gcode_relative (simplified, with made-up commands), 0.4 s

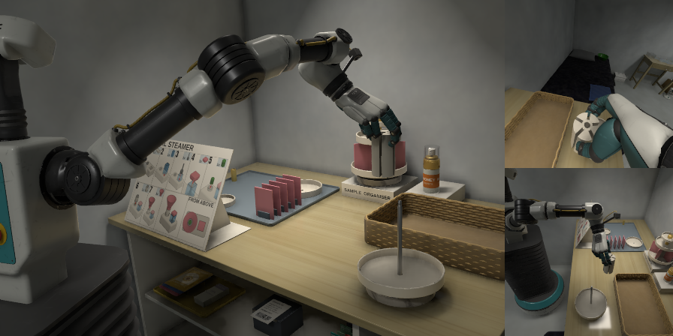R 445 -675 1127, 34 -23 -91, -56 -83 0, 47, tips 15 15 124, 23 77 125, 5 77 125, -10 40 58, -19 35 59. Base. Camera -667 -796 1399, 89 36 -28, 35 -93 -9

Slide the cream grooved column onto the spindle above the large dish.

G91 G1 X-0.8 Y0.2 Z0.4 A0.0 B0.0 C0.0 S32.1
M100 (base) -22.5 7.7 -6.4
